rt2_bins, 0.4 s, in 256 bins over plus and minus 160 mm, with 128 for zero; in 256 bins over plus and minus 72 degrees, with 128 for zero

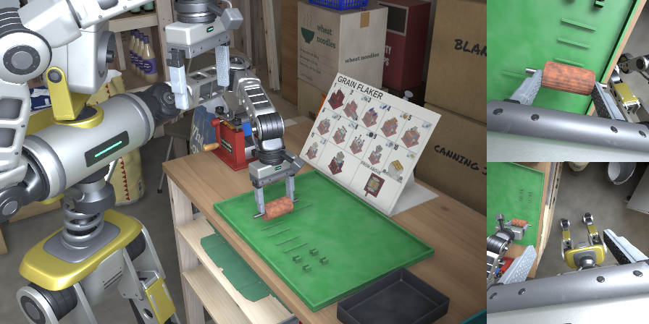R 339 39 506, 0 0 -100, 0 -100 0, 110. L 306 336 98, 6 0 -100, -46 -89 -3, 78. Base. Camera 862 -626 817, -49 73 -48, 84 54 -5

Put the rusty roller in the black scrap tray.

0 128 128 128 128 128 128 0 192 105 155 126 116 137 99 128 128 128
